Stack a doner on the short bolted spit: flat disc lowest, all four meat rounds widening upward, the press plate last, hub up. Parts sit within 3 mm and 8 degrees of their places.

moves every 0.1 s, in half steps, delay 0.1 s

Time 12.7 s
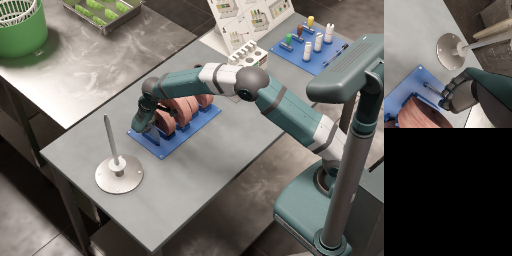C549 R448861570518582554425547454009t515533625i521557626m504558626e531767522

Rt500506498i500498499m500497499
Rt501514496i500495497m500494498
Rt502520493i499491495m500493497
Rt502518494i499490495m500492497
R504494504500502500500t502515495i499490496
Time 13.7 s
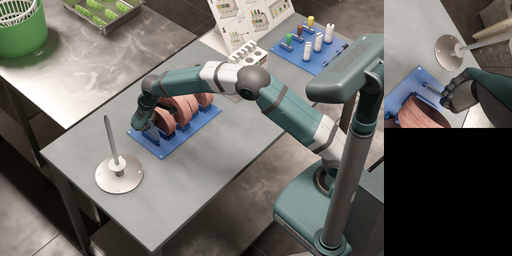C549 R448858569518582554424546454004t515538623i521555625m505558626e532766521

R494464497500498500500
R490460493
R486454488500496500500
R486448485501492499500
R490438487507476496500t500512496i499490496m500496499
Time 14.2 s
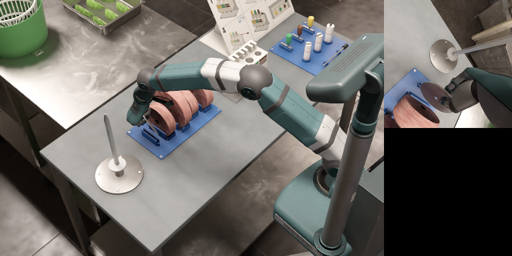C549 R445848567517582554426547452000t516539623i521554624m505553623e532763519

R497430491513458493500
R503426494519444493500
R506428497521436494500t500514495i500489496m500496498
R506434495526434495500
R506438492528434501500
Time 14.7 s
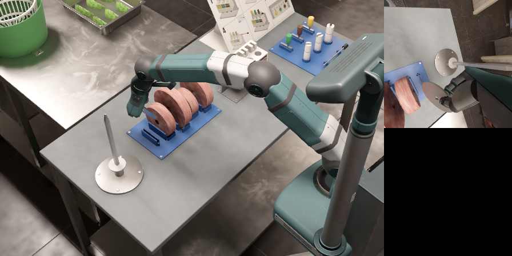C549 R444830565493573568455559433000t516539623i521554625m504553624e537757516

R505444487532436505500
R503448486534438507500
R503452486537440507500
R502454487539440507500
R502452487542442507500
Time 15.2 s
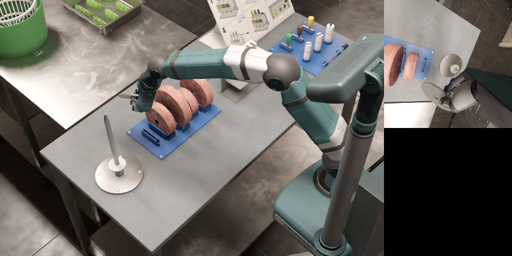C549 R442815561449549570490578438000t516539624i522553625m504553624e548745509

R502452487545444507500
R499452487548446507500
R496456481548448510500
R486466459545456518500
R475482436539464529500
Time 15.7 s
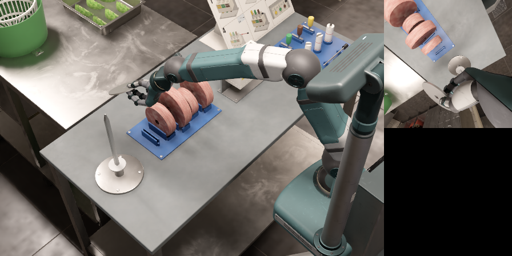C549 R440802556415518550506597475000t516538624i522553625m504553624e559738504

R467496421529474536500
R463506417517482539500
R463510417512484539500
R466510420509486536500
R479506446505490523500
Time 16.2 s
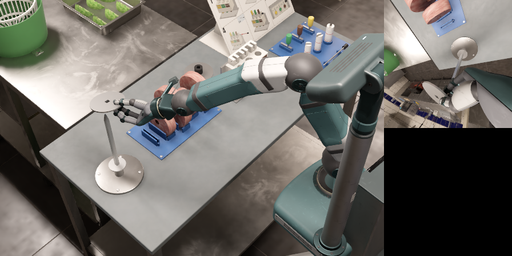C549 R431801535407480531477597494000t516538624i522553625m504553624e560737499

R492502477
R500500494500500503500
hold
hold
hold
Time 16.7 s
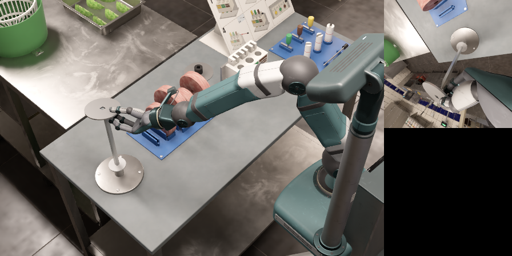C549 R429801530408474528471595494000t516538624i522553625m504553624e557738498

hold
R501512501500500503500
R503528500501500504500
R503534500501500504500
R503530500
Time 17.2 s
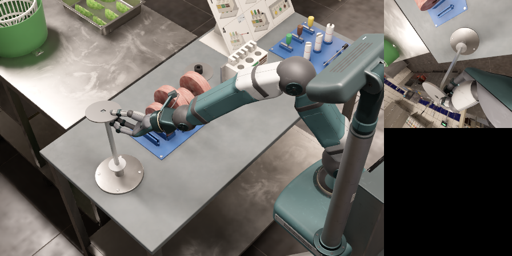C549 R429805530408472528469595495000t516538624i522553625m504553624e555739499

R501528499
R501526499
R501524499
R501526499
R500530500
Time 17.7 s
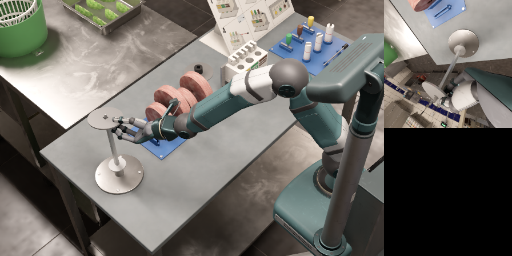C549 R429813530408471528469595495000t516538624i522553625m504553624e551741499

R499542499
R497568500500500494500
R499590499498500489500
R499602499496500484500
R499606499498500483500
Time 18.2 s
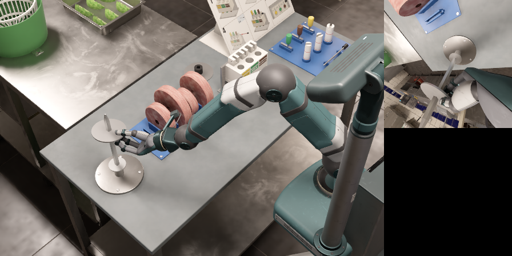C549 R430830530407476528474596493000t516538624i522552624m504553624e544747501

R497608500498500483500
R497606500496500481500
R499596499496500484500
R499580499499500490500
R500560500499500496500
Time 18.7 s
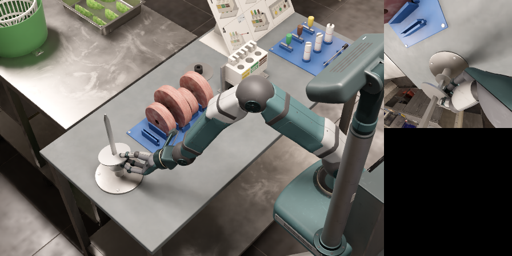C549 R429857529405491529488599491000t515538624i522552624m504553624e531758503

R500542500
R499522499
hold
hold
hold
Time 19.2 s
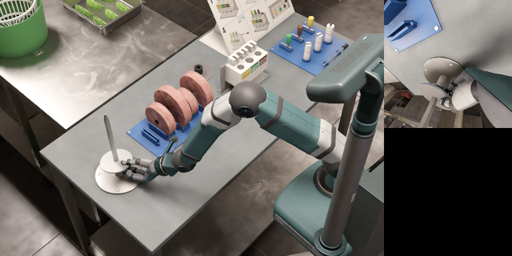C549 R429865529404492529489599490000t515538624i522552624m504553624e527764504

R504502499t501512496i499493497m500497499
R509504497t500504499i499498499m500499500
R516508496t500499500i500501500m500501500
R524508494t500497500i500503500m500503500
R531504490t500495500i501504500m500504499
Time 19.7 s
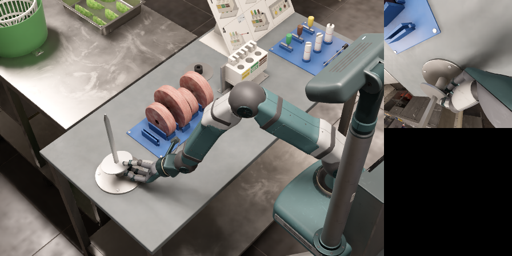C549 R431866529404493529489599490003t515537624i522554625m504555625e527764504

R537498490499500499500t500493500i500509500m500508500
R544474491493504496500t500495500i500509500m500508500
R544444494486508491500
R540406501475516485500i499502500m500501500
R531380509467524479500i499499500
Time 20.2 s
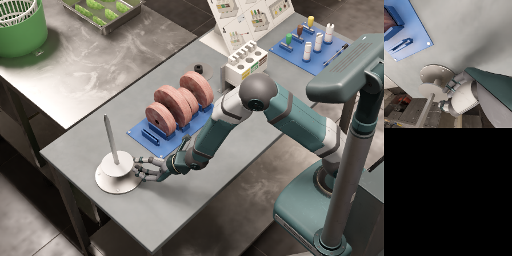C549 R442859527405499532493598483019t515530624i522565625m504565625e533756503

R528366518460534475500i499499501
R529368525455542476500
R530390541450556481500i500499500
R528420556445570488500m500500501
R525456570445580497500
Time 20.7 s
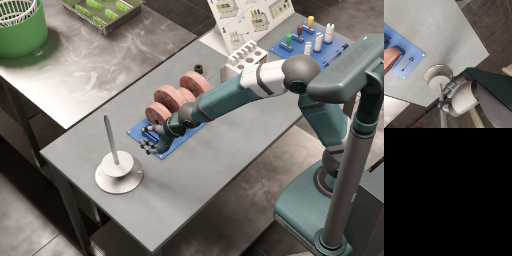C549 R450830534426533559496585447019t515530624i521563625m504564625e558738499

R523482577448584503500
R524496581450584506500
R523498583453584508500
R523498583454586510500
R523498583457586510500
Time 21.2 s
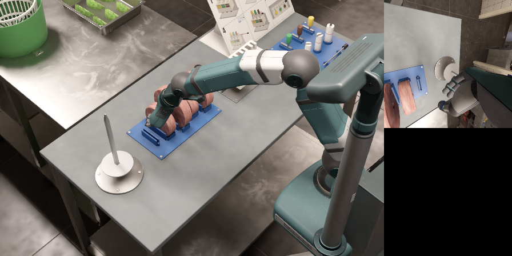C549 R459827555477563574445554436018t515530624i521563625m504564626e558738504

R524498584457586510500
R524500584459586511500
R526500586461588514500
R529500586464588514500
R529502586464588514500
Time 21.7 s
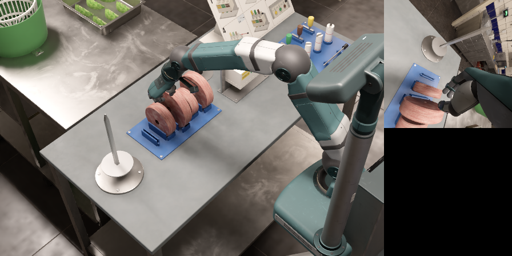C549 R466828575519587545406529483018t515530624i521563625m504564626e554743514

R530504587466588516500
R534516592468588516500
R538528593471586516500
R537542592475578518500
R534548580483566516500
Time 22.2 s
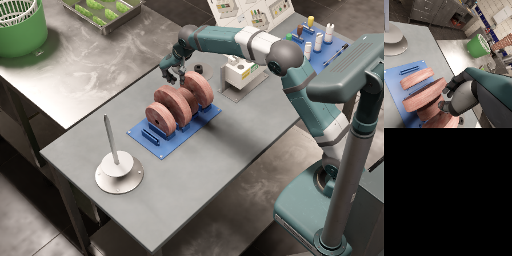C549 R475833596523597498416521551018t515530624i521563625m504564626e552750527

R521532549491540511500
R509512519
hold
hold
hold
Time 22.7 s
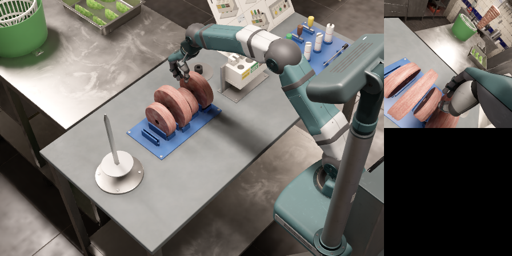C549 R478838604515598488430519568018t515530624i521563625m504564626e552754533

Ri500501500
Rt500493502i500511501m500504500
Rt499473502i500530499m499522500
Rt499451494i500553489m499546494
Rt498447484i500549485m500556485
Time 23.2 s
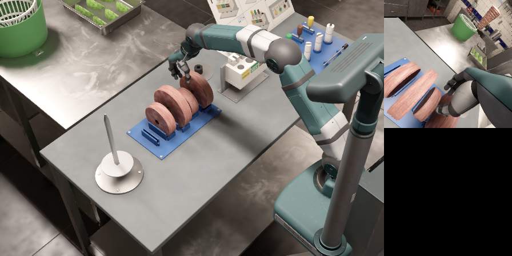C549 R478838604515598488429519568052t515514627i521584626m504577626e553754533

Rt499461483i500536483m501539486
Rt500479485
Rt502492492m500510493
Rt502497496
R500506500t501503503i500494505m500496504
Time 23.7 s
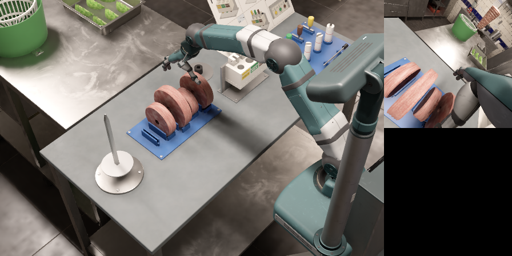C549 R478838604515598488429519568096t515464607i521629607m504628610e553754533

R501536499t500511509i500488509m500489509
R501568499t500506506i500498501m500499500
R500586500t500500501i500497503m500496503
R500588500t500500501i500497503m500496503
R500582500t500501501i500496504m500496504
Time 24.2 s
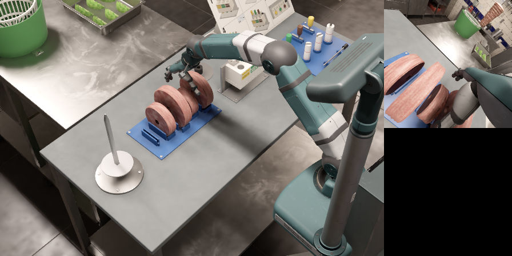C549 R478852604515598488429519568096t515470613i521623613m504623615e550757536

R500574500t500504502i500496503m500497502
R500562500t500504502i500498501
R500548500
R500528500t500502501i500496502m500498501
Ri500500499m500500501
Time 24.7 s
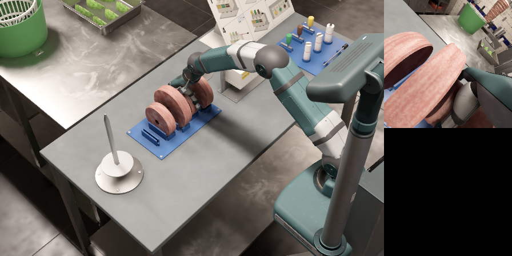C549 R478869604515598488429519568096t515475616i521618617m504619618e546764540

Rt500502501i500498501m500499501
Rt500499500i500502499m500501500
Rt500501501i500497502m500494503
Rt500504503i500496503
Rt500505503m500494503
Rt500504502i500496503m500496503
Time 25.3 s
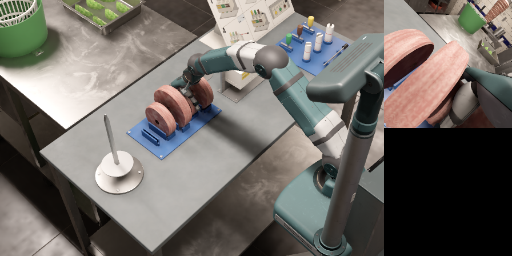C549 R478869604515598488429519568096t515477617i521614619m504614621e546765540

Rt500503501i500495503m500496503
Rt500497498i500499500m500495503
Rm500494502
Ri500501499m500494501
Rt500503501i500497501m500498500
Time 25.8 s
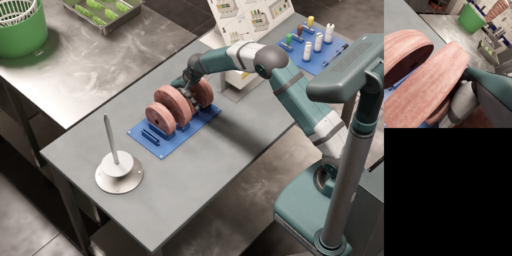C549 R478869604515598488429519568096t515479618i521612621m504607625e546765540

Rt500514505i500490504m500496501
Rt500524507i499483505m500492501
Rt501524505i499484504m500490501
R500498500t501523505i499482505m500487501
R500480500t501524504
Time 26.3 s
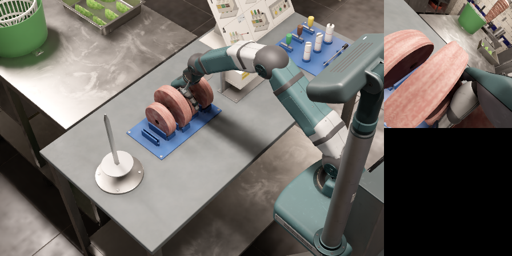C549 R478869604515598488429519568096t515484621i521607622m504606625e546765540

R501456501t500523504
R501436501
R501422501
R499402501
R499382501
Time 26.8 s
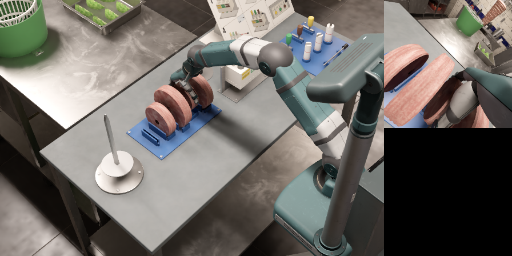C549 R479858604515598488429519568096t516485621i521608623m504605625e549760537

R501372499
R500372497500502500500t498523504i500481504
R496374493500506506500
R488380484502512514500
R477402464505524531500
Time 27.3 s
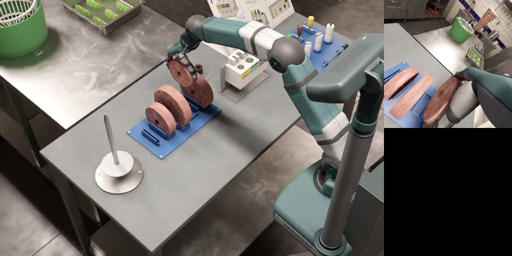C549 R478826603513598488430518570096t515485621i521607623m504605625e555750531

R466428444503536547500
R460450434501540557500
R460460434498536562500
R460468434494532563500
R460470434488528566500
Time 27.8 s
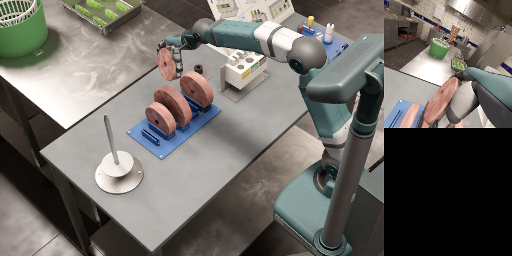C549 R468808590468595493452491587096t515485621i521607623m504605625e566738515

R457472434484524567500
R455474435481518567500
R454476434477512569500
R450478429475506567500
R441482423474498560500t501522504i499483504m501486501
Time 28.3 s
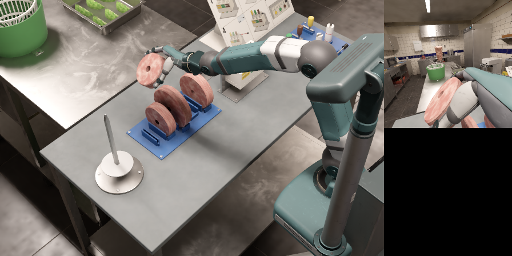C549 R455800574419558492479484597096t514485621i521607623m504605625e569735508

R435490416474492552500
R432496416479488539500
R433502417484486529500
R436502420488484522500
R436504420488484519500
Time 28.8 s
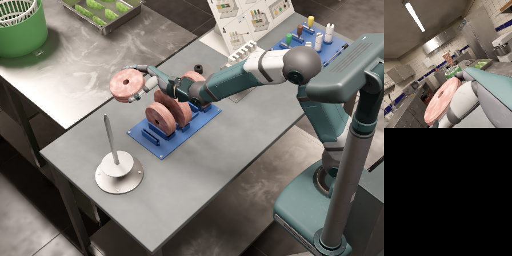C549 R437796553404517479478495597096t514485621i521607623m504605625e559739507

R436506420490484518500
R441506426488486517500
R463504452493490510500t502521504
R488500481
hold
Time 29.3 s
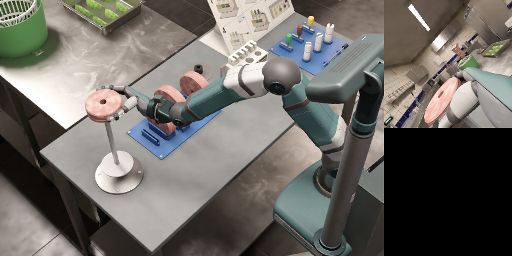C549 R422797535406500466466500594096t514485621i521607623m504605625e547745505

hold
R497516503500500500500
R497534506499500501500
R497546506
R500548503
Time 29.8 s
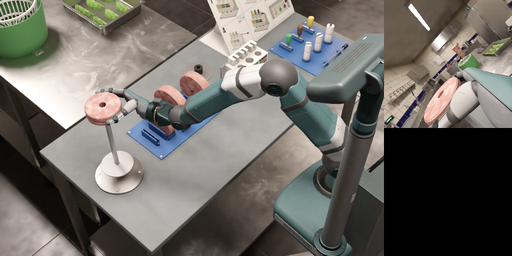C549 R422801535406500466466500594096t514484621i521607623m504605625e545747506

R500556500
R500568500
R500588500
R501606501
R501616501
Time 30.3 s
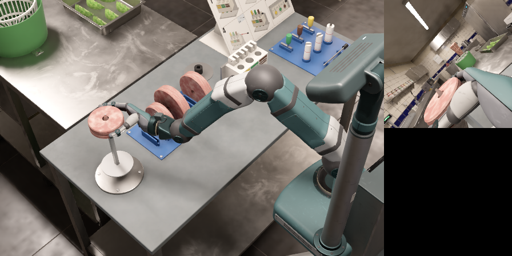C549 R422818535406499466466500594096t515484621i521607623m504605625e536755509

R501618501
R501618499
R501614499499500499500
R501602501
R501586501
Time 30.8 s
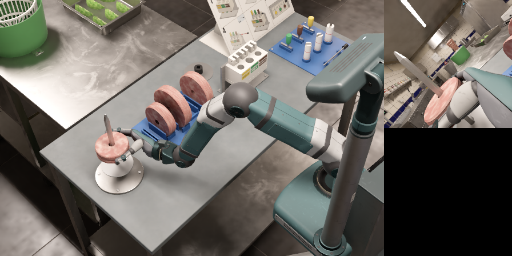C549 R422849535406500466466501594096t515484621i521607623m504605625e522775513

R501560501
R503536500
R501516501t501520503m500485501
hold
hold
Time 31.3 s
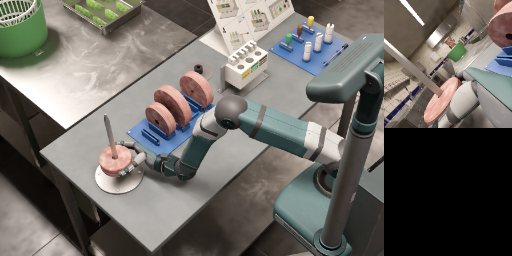C549 R422864535406500466466501594096t515485621i521607623m504605625e517787514

hold
R500500500500500500500t500510502i499491502m500493501
Rt499500500i500500501m500501500
Rt500498499i500502499m500502499
Rt499496498i500503498m500504498
Rt500496498i500502498m500504498
Rt499498499i500503498
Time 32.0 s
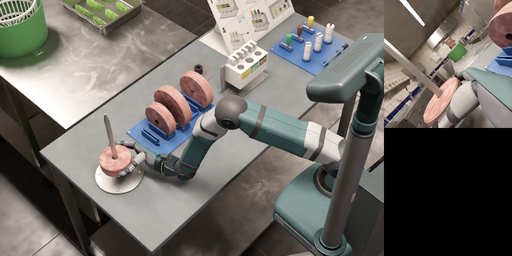C549 R422864535406500466466500594096t515481619i521610622m504608624e517787514

Rt501500500m500506497
Rt501500500i500502499m500505497
R511494503
R527482508500502500500i500502499
R541464514500504500500
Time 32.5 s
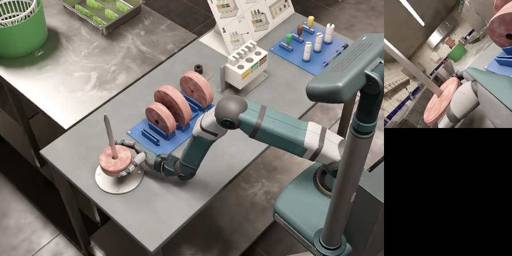C549 R422863535406500466466501594096t515480618i521613619m504615621e517787514

R546444517500504500500
R546430517500506500500
R548424516500506500500
R538440511
R520470506
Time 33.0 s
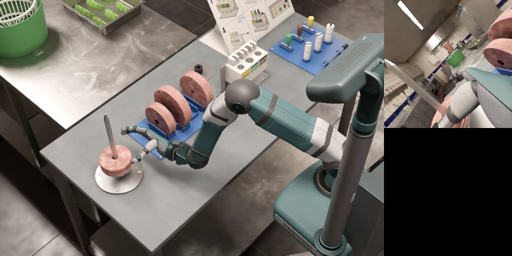C549 R434849539404500470470501596096t515479618i521615619m504615620e526771515

hold
hold
hold
R505472514517502468500t500511506i500489506m500488505
R512444533532502434500t500512506
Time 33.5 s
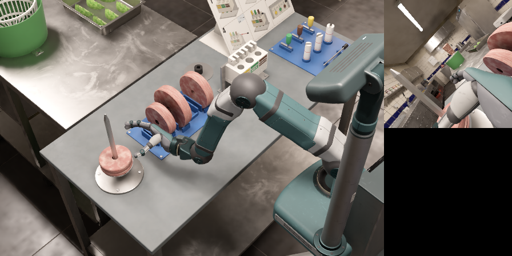C549 R437845540404500471471501596096t515479618i521615619m504615620e528767515

R520428539536496419500t500512505i500488505m500488504
R519432540532488418500t500511502i500489502m500490501
R511436541531480416500t500509501i500490501m500488500
R511438544527472417500t500511500i500487500m500488500
R514444544525466422500t500510500i500488500m500488500
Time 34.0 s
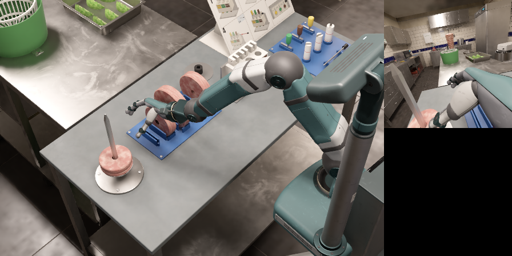C549 R440832550429566475462494592085t515497625i521596625m504597625e551744510

R514454544522456424500t500510500i500495500m500495500
R513472543523448429500t500503500i500496500m500496500
R513488540523438437500t500502500m500498500
R512504536524432447500m500499500
R510516534524426455500t500509500i500494500m500497500
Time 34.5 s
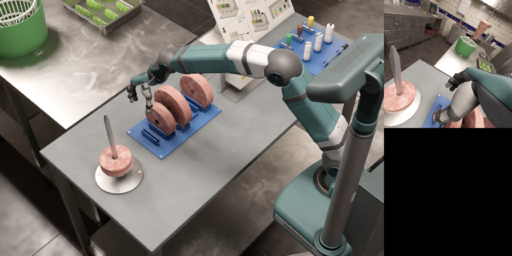C549 R446823561495598479428511569063t515507625i521585625m504586625e548747515

R512526533522422460500t500501500i500498500m500499500
R513528532518420461500t500507500i500495500m500496500
R515528530515420464500t500497500i500503500m500501500
R515526530512420466500m500501500
R517526530508418468500
